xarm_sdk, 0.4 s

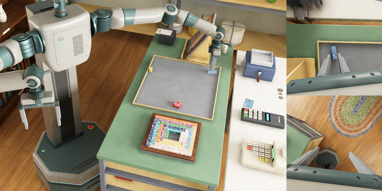R 491 -360 271, -1 0 -100, -47 -88 0, 128. L 457 854 49, 0 0 -100, 71 -70 0, 29. Base. Camera 1557 -725 1341, -57 51 -64, 64 77 4
right.set_servo_cartesian([491.3, -359.7, 271.3, 179.7, 0.3, -27.8])
right.set_gripper_position(850)
left.set_servo_cartesian([457.0, 854.0, 49.2, -180.0, 0.3, 45.3])
left.set_gripper_position(196)
base.move(0.0, 0.0, 0.0)

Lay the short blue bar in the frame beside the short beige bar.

right.set_servo_cartesian([491.2, -359.9, 271.3, 179.8, 0.3, -27.8])
left.set_servo_cartesian([458.3, 851.9, 49.5, -180.0, 0.3, 45.3])
